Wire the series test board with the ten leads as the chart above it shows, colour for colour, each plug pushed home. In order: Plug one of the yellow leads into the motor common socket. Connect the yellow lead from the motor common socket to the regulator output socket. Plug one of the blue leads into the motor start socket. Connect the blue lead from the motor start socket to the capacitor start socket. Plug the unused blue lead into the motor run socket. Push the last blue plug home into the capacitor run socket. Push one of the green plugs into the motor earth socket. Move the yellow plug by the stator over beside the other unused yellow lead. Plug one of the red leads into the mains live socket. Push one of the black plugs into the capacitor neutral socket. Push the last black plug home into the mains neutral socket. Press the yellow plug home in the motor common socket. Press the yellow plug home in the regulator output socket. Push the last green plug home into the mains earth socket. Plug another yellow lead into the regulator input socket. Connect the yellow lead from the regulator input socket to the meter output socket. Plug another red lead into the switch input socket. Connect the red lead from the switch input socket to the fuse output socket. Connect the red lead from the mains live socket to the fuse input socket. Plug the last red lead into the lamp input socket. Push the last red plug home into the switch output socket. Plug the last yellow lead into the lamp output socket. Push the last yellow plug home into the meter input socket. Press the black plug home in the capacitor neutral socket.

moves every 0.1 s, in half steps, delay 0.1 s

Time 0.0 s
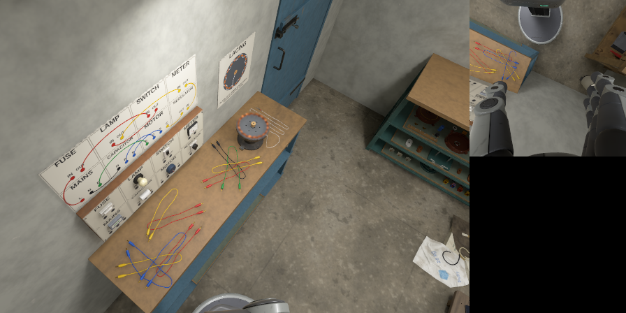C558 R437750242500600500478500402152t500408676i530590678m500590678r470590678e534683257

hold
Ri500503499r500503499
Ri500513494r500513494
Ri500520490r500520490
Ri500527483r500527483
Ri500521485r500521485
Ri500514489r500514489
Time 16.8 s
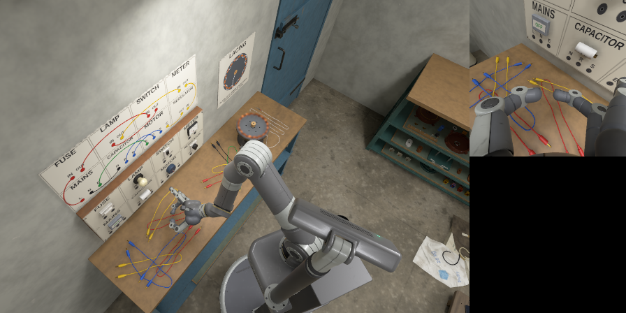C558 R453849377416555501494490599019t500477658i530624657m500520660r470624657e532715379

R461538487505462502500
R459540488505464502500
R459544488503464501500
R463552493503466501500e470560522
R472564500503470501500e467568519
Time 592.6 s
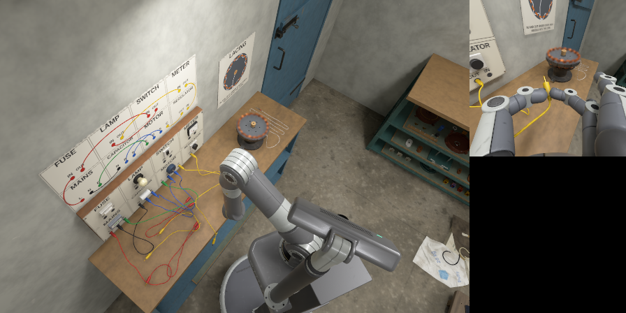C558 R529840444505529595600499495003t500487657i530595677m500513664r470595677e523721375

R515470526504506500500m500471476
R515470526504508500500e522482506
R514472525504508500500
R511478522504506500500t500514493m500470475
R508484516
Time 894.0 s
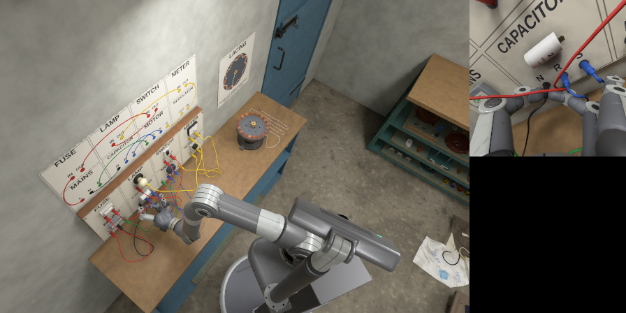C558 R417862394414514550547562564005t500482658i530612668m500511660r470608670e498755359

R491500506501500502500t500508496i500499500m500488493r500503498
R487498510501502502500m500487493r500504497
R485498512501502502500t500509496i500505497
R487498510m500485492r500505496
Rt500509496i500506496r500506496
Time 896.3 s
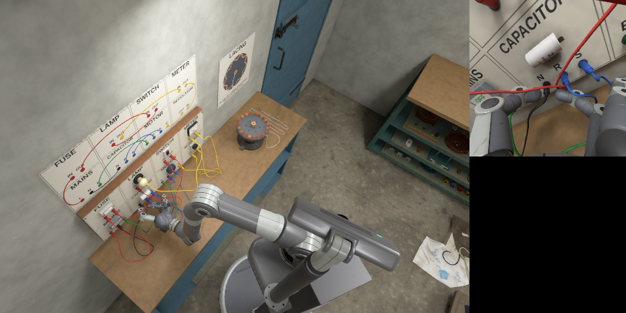C558 R419861393415513550547562563023t500477658i530622659m500523660r470621660e497756359

R526494479t500508497i500495504m500487494r500494505
R532496477t500498500i500503497m500500501r500502498
R531496475499498498500r500503497
R531498475t500495502r500505496
R532496477499496496500r500505496
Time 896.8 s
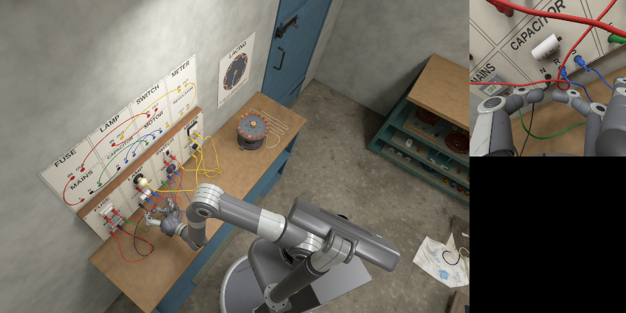C558 R427860387414514550547562563015t500480657i530622659m500518659r470619662e498753358

R532494477496494495500i500501499e504480494
R531492475496494495500r500505496e505474491
R530492473495494493500e507478497
R524494480496494495500e507476495
R518496486497496497500e504484494
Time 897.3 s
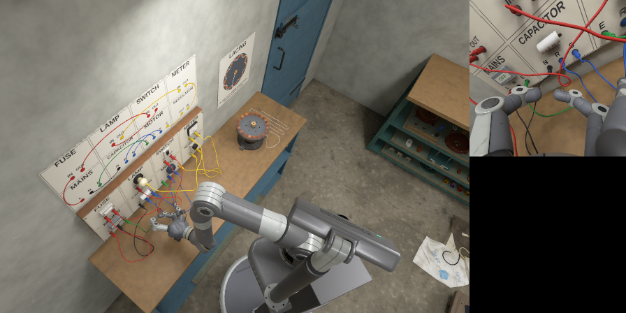C558 R436859380413520545547561564019t500477658i530624657m500520660r470624658e500747357

R510498492e503492501
hold
hold
hold
R505498496499498498500t500496500m500504500
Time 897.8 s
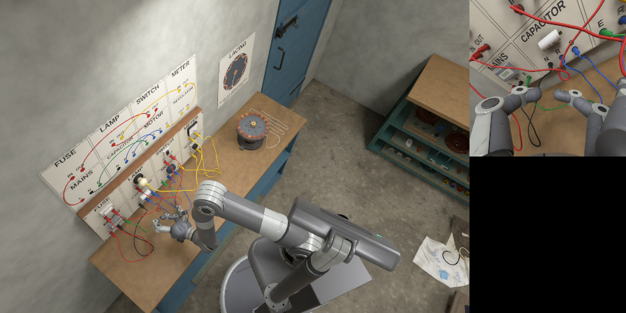C558 R438858378412522543546562563020t500477658i530624657m500520660r470625657e500745357

R511496489498496494500t500488500m500512500
R521494481494492491500t500483505m500520509
R526490473493488488500t500481514m500516514
R533488468492486484500t500485515
R533486463493486481500m500507508e525440482
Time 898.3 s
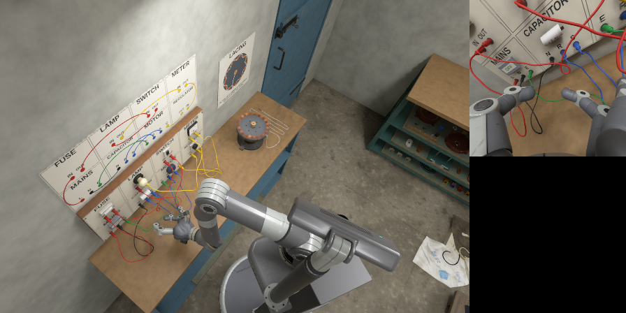C558 R442857374412529537547561564053t500462664i530624657m500538669r470625657e503739356

R532482462496486478500e531432471
R526476457497486475500e539424463
R519468456502488471500
R514460454505490470500t500501499
R512458448508490467500t500500499
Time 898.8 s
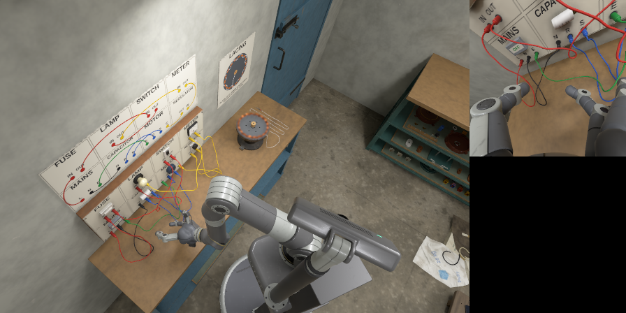C558 R450852363416548525551552569070t500452675i530625657m500545677r470625657e512720348

R509456447510490466500
R507454446509492468500
R505456447510494470500
R499458449509496473500
R494460451508498477500
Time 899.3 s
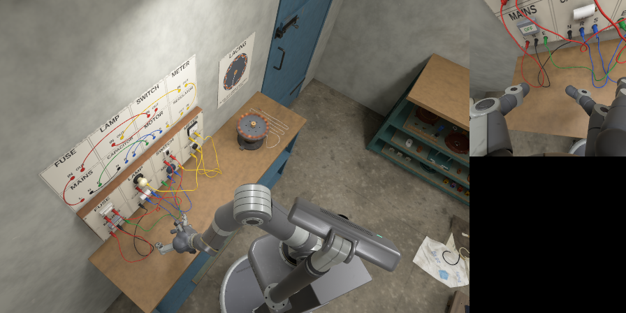C558 R453840348431568524557529577070t500452674i530625657m500545677r470625657e532699331

R493466455508500482500
R494474462508500486500e528488457
R495478470506500489500
R494478474506500489500
R495478470505498490500
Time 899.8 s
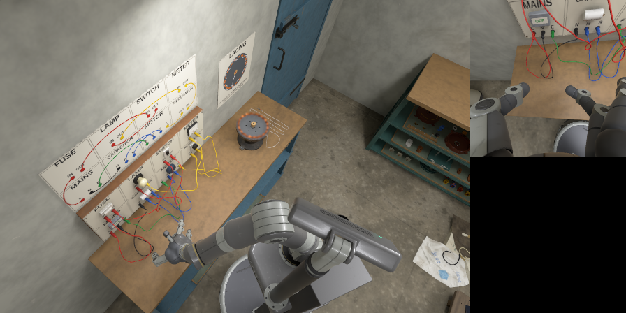C558 R453832337442577529559515579070t500452674i530625657m500545677r470625657e543694318

R496478469505498490500
R496478474506500489500e509494505
R496480474506500487500e501496519
R497482475505500490500e498498518
R498486479505500491500e499498513
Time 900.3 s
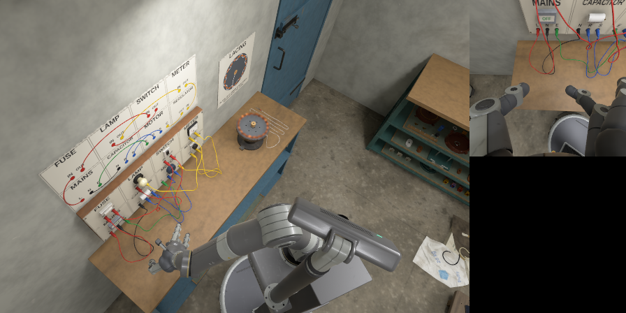C558 R452826329450581532559504580070t500452674i530625657m500545677r470625657e546692316

R499492487
R500496496
R500498500499500498500
hold
hold
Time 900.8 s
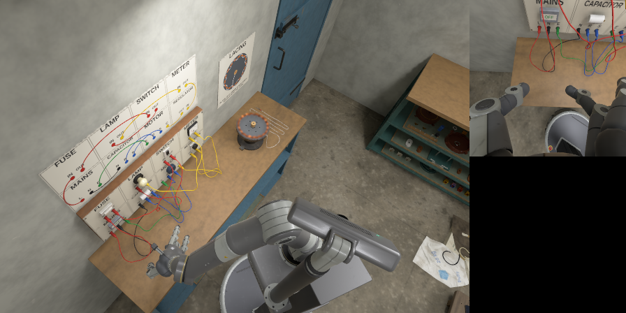C558 R451824326454582534559500580070t500452674i530625657m500545677r470625657e546692318

hold
hold
hold
hold
hold
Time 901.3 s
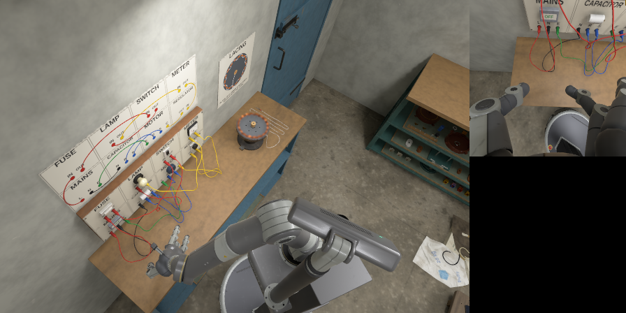C558 R451824326454582534559500580070t500452674i530625657m500545677r470625657e546692318

hold
hold
hold
hold
hold
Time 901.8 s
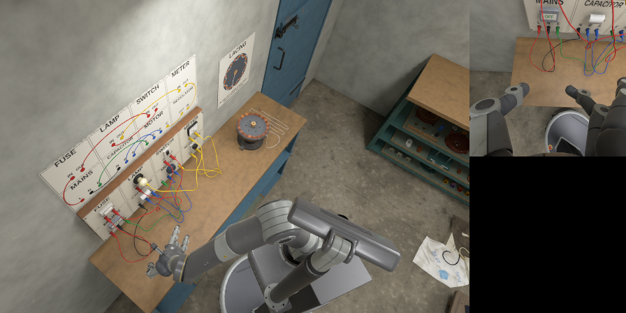C558 R451824326454582534559500580070t500452674i530625657m500545677r470625657e546692318

done
